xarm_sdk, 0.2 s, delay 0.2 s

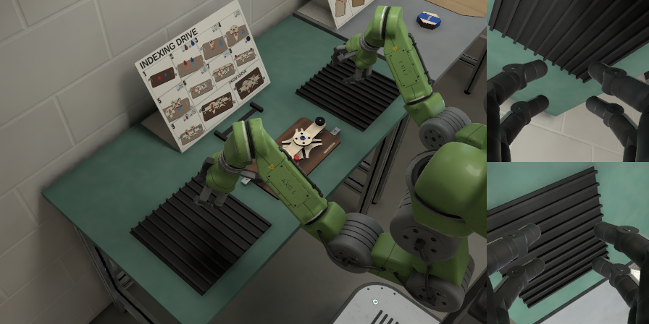R 538 -295 176, 41 -15 -90, 87 -25 43, 46, tips 18 -31 146, 18 31 146, -18 31 146, -18 -31 147. L 540 295 175, 41 15 -90, -56 82 -12, 35, tips 19 25 146, 18 -26 146, -18 -26 146, -18 26 146. Base. Camera 27 742 1114, 42 -47 -78, -75 -66 0
right.set_servo_cartesian([537.9, -295.0, 176.4, 154.3, 1.6, 73.4])
right.set_gripper_position(310)
right.move_thumb(18.3, -31.3, 146.4)
right.move_index(18.4, 30.7, 146.5)
right.move_middle(-18.4, 31.1, 146.5)
right.move_ring(-18.4, -31.2, 146.5)
left.set_servo_cartesian([539.9, 295.2, 175.4, -172.6, 24.7, -142.5])
left.set_gripper_position(237)
left.move_thumb(18.6, 25.1, 146.5)
left.move_index(18.4, -26.0, 146.3)
left.move_middle(-18.4, -26.0, 146.1)
left.move_ring(-18.4, 26.0, 146.0)
base.move(0.0, 0.0, 0.0)

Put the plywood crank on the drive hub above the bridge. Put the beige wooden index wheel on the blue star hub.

finish()
